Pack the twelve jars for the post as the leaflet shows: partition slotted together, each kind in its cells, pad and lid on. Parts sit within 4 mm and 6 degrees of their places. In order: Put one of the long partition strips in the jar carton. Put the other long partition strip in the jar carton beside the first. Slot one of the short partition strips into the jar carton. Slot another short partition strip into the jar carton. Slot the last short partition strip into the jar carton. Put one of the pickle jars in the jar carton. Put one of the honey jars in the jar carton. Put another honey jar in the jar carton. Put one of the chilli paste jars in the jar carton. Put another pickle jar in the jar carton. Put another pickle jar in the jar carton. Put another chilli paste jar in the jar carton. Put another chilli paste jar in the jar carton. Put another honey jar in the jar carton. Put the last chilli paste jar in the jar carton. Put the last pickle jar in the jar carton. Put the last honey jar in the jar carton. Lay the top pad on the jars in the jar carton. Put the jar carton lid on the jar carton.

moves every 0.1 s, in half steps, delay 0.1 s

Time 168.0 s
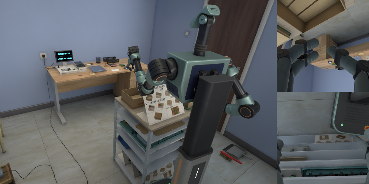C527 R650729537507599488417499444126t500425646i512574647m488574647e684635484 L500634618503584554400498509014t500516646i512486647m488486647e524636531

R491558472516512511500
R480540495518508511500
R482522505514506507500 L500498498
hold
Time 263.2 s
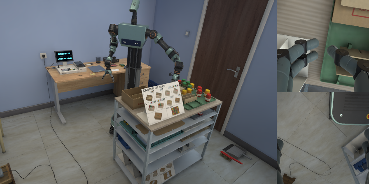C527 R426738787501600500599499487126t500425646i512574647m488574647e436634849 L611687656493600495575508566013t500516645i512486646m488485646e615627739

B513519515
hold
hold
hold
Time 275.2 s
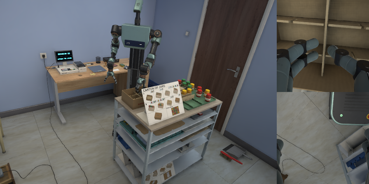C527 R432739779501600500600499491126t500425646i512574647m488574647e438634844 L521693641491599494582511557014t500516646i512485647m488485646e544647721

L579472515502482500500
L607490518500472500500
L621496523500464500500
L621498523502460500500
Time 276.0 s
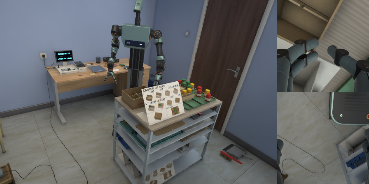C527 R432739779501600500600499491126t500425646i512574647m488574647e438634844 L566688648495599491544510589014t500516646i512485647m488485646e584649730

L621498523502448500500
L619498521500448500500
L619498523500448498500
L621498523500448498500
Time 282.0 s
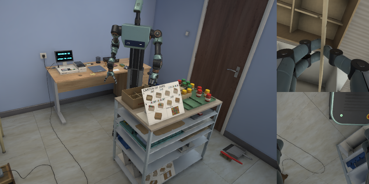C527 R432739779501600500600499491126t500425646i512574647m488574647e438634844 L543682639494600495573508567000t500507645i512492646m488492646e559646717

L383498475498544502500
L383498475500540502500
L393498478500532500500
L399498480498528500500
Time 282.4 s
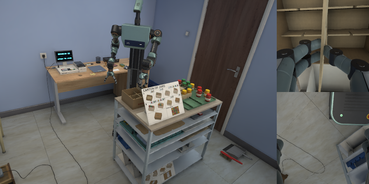C527 R432739779501600500600499491126t500425646i512574647m488574647e438634844 L518682633492600497590508542000t500507645i512492646m488492646e541638711

L426498487498518500500
L452496492498510502500
L476498497
L496498500500502500500
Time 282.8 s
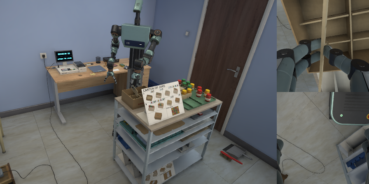C527 R432739779501600500600499491126t500425646i512574647m488574647e438634844 L505682631492600497594509533000t500507645i512492646m488492646e534632708

hold
hold
L504510504500500504500
L506520504500498504500
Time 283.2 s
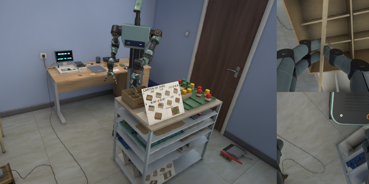C527 R432739779501600500600499491126t500425646i512574647m488574647e438634844 L506682631491600498594509533000t500507645i512492646m488492646e534632708

L506530504500488502500t500475485i500520489
L504534502500478502500
L502534502500470502500
L500534502500464500500
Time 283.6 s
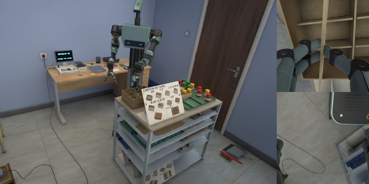C527 R432739779501600500600499491126t500425646i512574647m488574647e438634844 L506690631490599496588510547000t500507645i512492646m488492646e535634709

L500544504500476500500
L500556502
L502556502498498500500
L502542502
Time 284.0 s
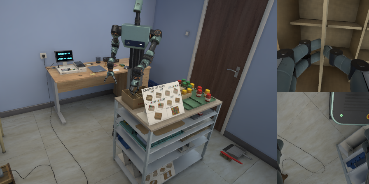C527 R432739779501600500600499491126t500425646i512574647m488574647e438634844 L506701631491600495582510556000t500507645i512492646m488492646e536634709

L502532502
L502522502
L502516502
L502514502
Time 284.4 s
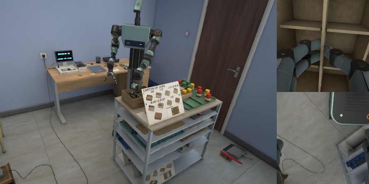C527 R432739779501600500600499491126t500425646i512574647m488574647e438634844 L506707631491599495582510556000t500507645i512492646m488492646e536633708

L502508502
hold
hold
Lt500487494i500511495m500510496
L502500502502500500500t500501500i500501500m500501500
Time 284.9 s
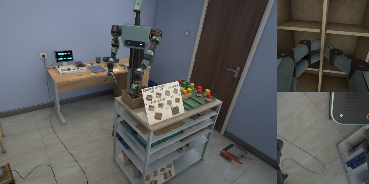C527 R432739779501600500600499491126t500425646i512574647m488574647e438634844 L506708631491599495582510556000t500507645i512492646m488492646e536633708

Lt500501500i500499500m500499500
L502502502t500502500i500497500m500497500
Lt500503500i500496500m500496500
Lt500506500i500495500m500495500
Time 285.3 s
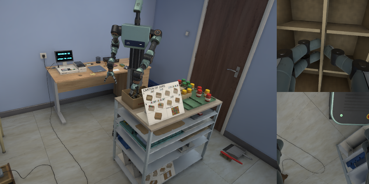C527 R432739779501600500600499491126t500425646i512574647m488574647e438634844 L506709631491600496582510556004t500510645i512489646m488489646e536632707

Lt500506500
hold
hold
hold
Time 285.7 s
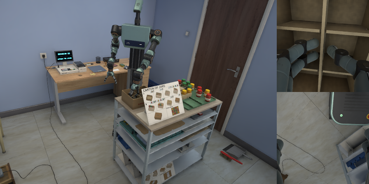C527 R432739779501600500600499491126t500425646i512574647m488574647e438634844 L506709631491600496582510556013t500516645i512486646m488485646e536632707

L502488502
L502474502
L500454502
L500432502
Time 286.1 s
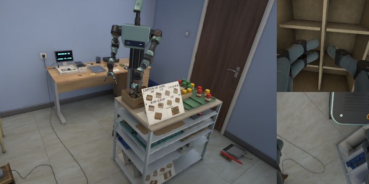C527 R432739779501600500600499491126t500425646i512574647m488574647e438634844 L506703631491600495582510556014t500516645i512485646m488485646e536634709

L506424504500498500500
L518428507
L541448514500492500500
L575472521498484498500
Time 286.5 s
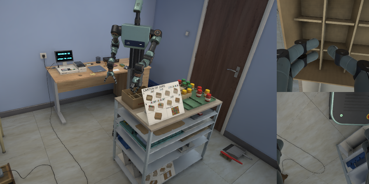C527 R432739779501600500600499491126t500425646i512574647m488574647e438634844 L510689632491599495580510559014t500516645i512485646m488485646e537637712

L603488528498476498500
L613496535498470498500
L619498537498464496500
L617500535498460494500
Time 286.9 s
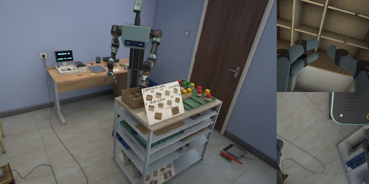C527 R432739779501600500600499491126t500425646i512574647m488574647e438634844 L534688639495599491566510575014t500516645i512485646m488485646e551647720

L619500533498456494500
L617498533498454494500
L617498535498454494500
L617500535498452494500
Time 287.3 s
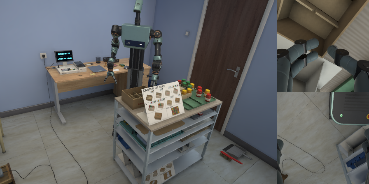C527 R432739779501600500600499491126t500425646i512574647m488574647e438634844 L560688646503599489537509592014t500516645i512485646m488485646e571652728

L617500535498450494500
L615498535500450492500
L617498535500450492500
L615498533500452494500
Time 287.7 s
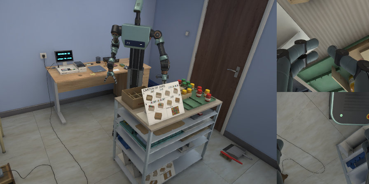C527 R432739779501600500600499491126t500425646i512574647m488574647e438634844 L586688653512599491501509600014t500516645i512485646m488485646e593648735

L613498533502454494500
L613498533502456494500
L615498533502458494500
L617498533502460494500
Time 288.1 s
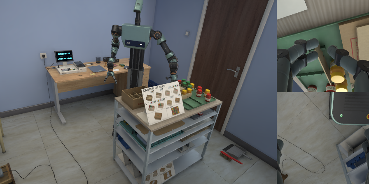C527 R432739779501600500600499491126t500425646i512574647m488574647e438634844 L612688660519598498468508594014t500516645i512485646m488485646e612637740

L613498533502464496500
L613500533502468496500
L601514530502474496500
L575534523500482498500
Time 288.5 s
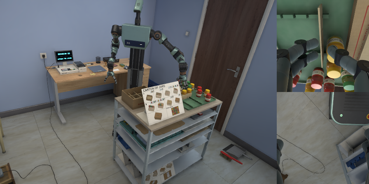C527 R432739779501600500600499491126t500425646i512574647m488574647e438634844 L636689667521598504446508584014t500516645i512485646m488485646e624625744

L543546514500490498500
L516544505
L500532502
L498512500
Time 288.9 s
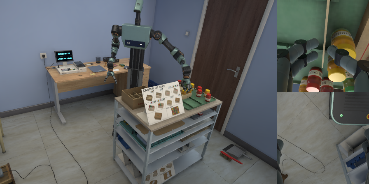C527 R432739779501600500600499491126t500425646i512574647m488574647e438634844 L642699669521598505442508581014t500516645i512485646m488485646e622628743

L498502502
hold
hold
hold
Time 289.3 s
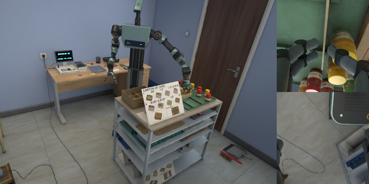C527 R432739779501600500600499491126t500425646i512574647m488574647e438634844 L642699669522598505443508581014t500516645i512485646m488485646e622628744

hold
L496496500
hold
L496496500
hold
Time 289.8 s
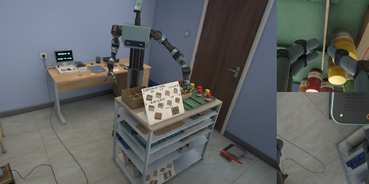C527 R432739779501600500600499491126t500425646i512574647m488574647e438634844 L641699669522598505443508581014t500516645i512485646m488485646e621628743

hold
L500514502
L500530502
L498538502
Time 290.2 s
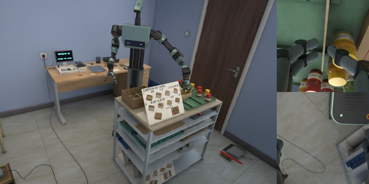C527 R432739779501600500600499491126t500425646i512574647m488574647e438634844 L641702669521598505443508581014t500516645i512485646m488485646e620630743

L498536502498502498500
L498530502
L498522502
L498510502
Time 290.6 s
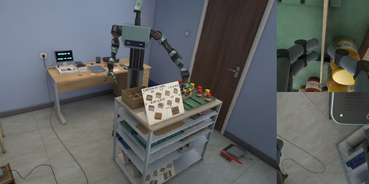C527 R432739779501600500600499491126t500425646i512574647m488574647e438634844 L641709669522597504443509582014t500516645i512485646m488485646e616634742

L498502502
hold
Lt500496500i500504500m500503500
Lt500495500m500504500
Lt500495500i500505500
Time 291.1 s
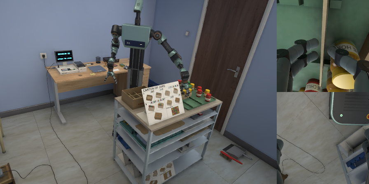C527 R432739779501600500600499491126t500425646i512574647m488574647e438634844 L641710669522597504443509582011t500514645i512487646m488486646e616634742

Lt500495500i500505500m500504500
Lt500495500i500505500m500504500
Lt500495500i500505500m500504500
Lt500501500i500500499m500504500
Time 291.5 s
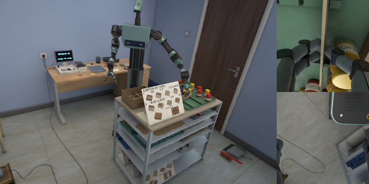C527 R432739779501600500600499491126t500425646i512574647m488574647e438634844 L641710669522597504443509582002t500509646i512491647m488490646e616634742

Lt500494497i500505497m500504498
Lt500484491i500513494m500511495
Lt500474485i500519491m500517491
L500496502t500474484i500520490m500519490
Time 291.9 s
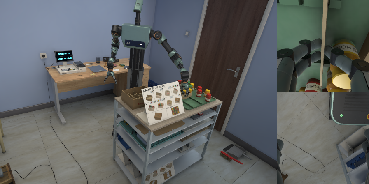C527 R432739779501600500600499491126t500425646i512574647m488574647e438634844 L641710669522597504443509582000t500508645i512493646m488492646e616634742

L500482502
L498464500i500520490
L498442500
L498424502t500476485
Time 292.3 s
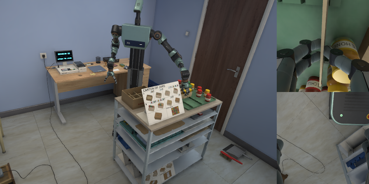C527 R432739779501600500600499491126t500425646i512574647m488574647e438634844 L641705669522597504443509582000t500507645i512493646m488492646e620630744

L500408502
L500402502
L498420502
L496448502
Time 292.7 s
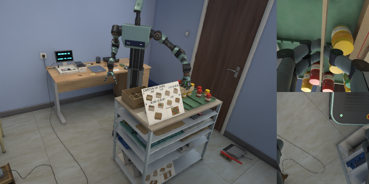C527 R432739779501600500600499491126t500425646i512574647m488574647e438634844 L642686669523597504444510582000t500507645i512493646m488492646e629617745

L498472500
L500490500
hold
hold
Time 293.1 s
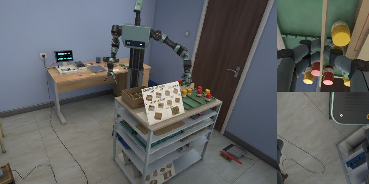C527 R432739779501600500600499491126t500425646i512574647m488574647e438634844 L641681669522597504443509582000t500507645i512493646m488492646e630615745

B500499501
B500491507
B499476518
B498460528
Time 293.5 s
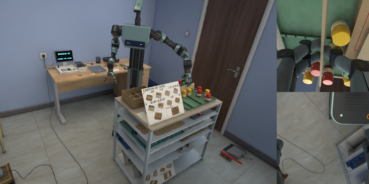C527 R430738778500600500600500493126t500425646i512574647m488574647e432634843 L642682671522597505442509581000t500507645i512493646m488492646e627615749

B498453533
B499453533
B499460529
B499475518
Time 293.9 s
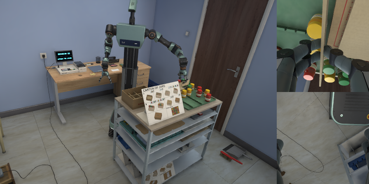C527 R410739775501600500600499502126t500425646i512574647m488574647e408634839 L631680689522597507435510575000t500507645i512493646m488492646e611615765

hold
hold
hold
hold
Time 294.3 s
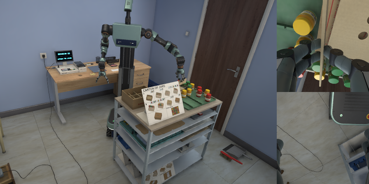C527 R409738774501600500600499504126t500425646i512574647m488574647e406634839 L631681692521597507433509574000t500507645i512493646m488492646e609615766

hold
hold
hold
hold
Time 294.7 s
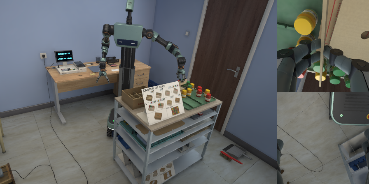C527 R408739774501600500600499504126t500425646i512574647m488574647e406634839 L630681692522597507433510574000t500507645i512493646m488492646e610615766

L504502500
hold
L492498500500502500500
L476496493500504500500
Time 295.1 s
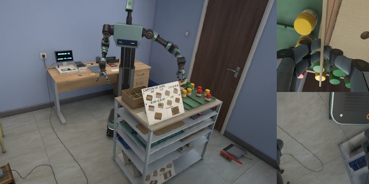C527 R409739774501600500600499504126t500425646i512574647m488574647e406634839 L631681692521597507433509574000t500507645i512493646m488492646e609615766

L455496484500510500500
L431498473500520500500
L415500467500528498500
L402500460500538498500
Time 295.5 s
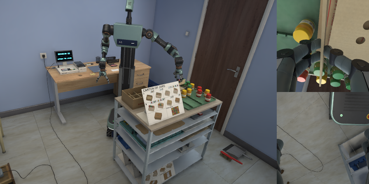C527 R408739774501600500600499504126t500425646i512574647m488574647e406634839 L619681687522597505442509581000t500507645i512493646m488492646e603625763

L396498458500544500500
L392498458500548500500t500476486m500520489
L394498460500550500500
L392500458500554500500
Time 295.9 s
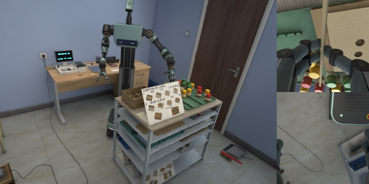C527 R408739774501600500600499504126t500425646i512574647m488574647e406634839 L597681678523597497472509596000t500507645i512493646m488492646e588640756

L392500458500556500500
L396500458500556500500
L398500458500556500500
L394500458500554500500
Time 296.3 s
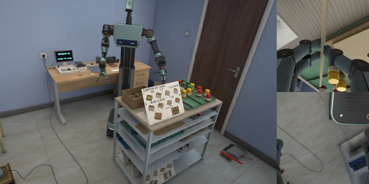C527 R408739774501600500600499504126t500425646i512574647m488574647e406634839 L573682668519597488514509599000t500507645i512493646m488492646e566651749

L396500460500550500500
L396500460500548500500
L398500460500544500500
L405498462498536500500
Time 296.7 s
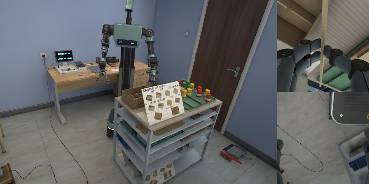C527 R408739774501600500600499504126t500425646i512574647m488574647e406634839 L550682658514598483549509587000t500507645i512493646m488492646e544653742

L419498467498528500500
L443500478500516500500
L465498487500510500500
L484498495
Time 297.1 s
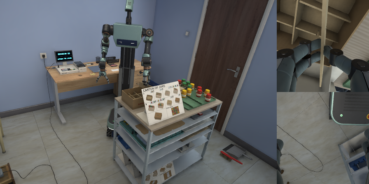C527 R408739774501600500600499504126t500425646i512574647m488574647e406634839 L534682652510598481564508576000t500507645i512493646m488492646e531651738

hold
hold
hold
hold
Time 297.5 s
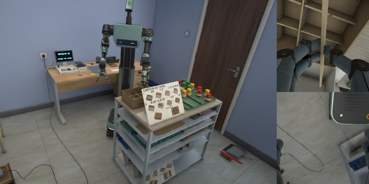C527 R408739774501600500600499504126t500425646i512574647m488574647e406634839 L533682651510597480565508576000t500507645i512493646m488492646e531651738

L502500504
hold
hold
L498508504
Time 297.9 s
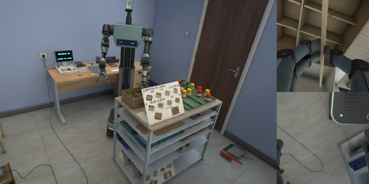C527 R408739774501600500600499504126t500425646i512574647m488574647e406634839 L533682651510597480565509576000t500507645i512493646m488492646e531651738

L494520504500502502500
L496528504500512502500
L502534504500524500500
L504532504500534500500
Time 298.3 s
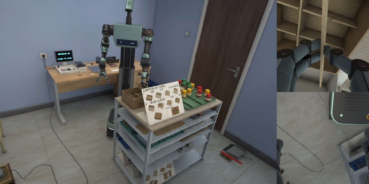C527 R408739774501600500600499504126t500425646i512574647m488574647e406634839 L533688652508598480571509569000t500507645i512493646m488492646e532652740

L506532504500536500500
L504544504500524502500
L500558502498510502500
L500554502
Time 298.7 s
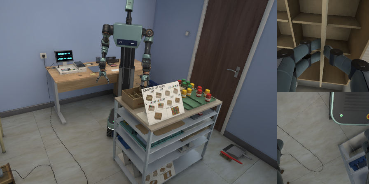C527 R408739774501600500600499504126t500425646i512574647m488574647e406634839 L533699652503598478583509555000t500507645i512493646m488492646e535654743

L500544502
L502532502500500500500
L502522502
L500518502
